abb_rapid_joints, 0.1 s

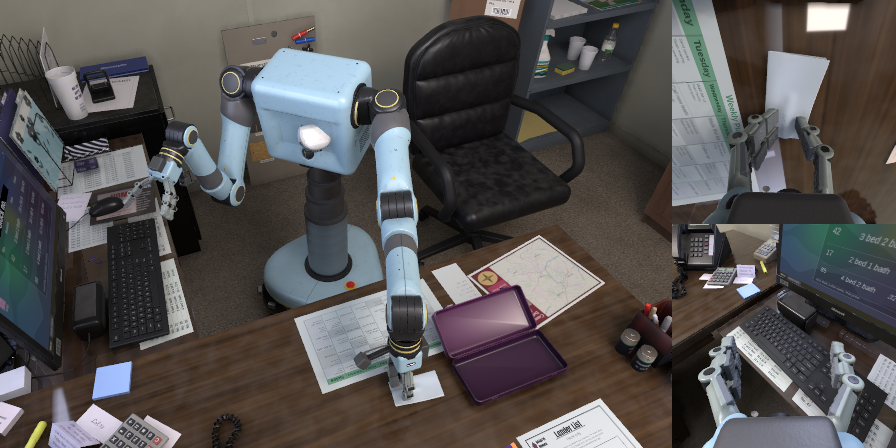R joints 34 -1 137 -1 -101 -1, 563 -241 165, 87 0 -50, 0 -100 0, 104. L joints 81 23 27 6 -92 109, 689 508 7, 10 7 -99, 76 64 12, 31. Torso joints 248. Camera 1236 616 999, -67 -31 -68, -40 92 -2
T_ROB_R: MoveAbsJ [34.3,-0.6,136.7,-0.7,-101.1,-0.8], vmax, fine, tool0;
T_ROB_R: g_MoveTo 104.0;
T_ROB_L: MoveAbsJ [80.6,23.1,26.8,5.7,-92.4,109.0], vmax, fine, tool0;
T_ROB_L: g_MoveTo 30.6;
Set_torso [247.9];

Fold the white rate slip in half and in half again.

T_ROB_R: MoveAbsJ [34.5,-0.8,136.6,-0.8,-101.2,-0.9], vmax, fine, tool0;
T_ROB_L: MoveAbsJ [77.2,23.3,32.6,7.1,-95.3,111.8], vmax, fine, tool0;
T_ROB_L: g_MoveTo 29.2;
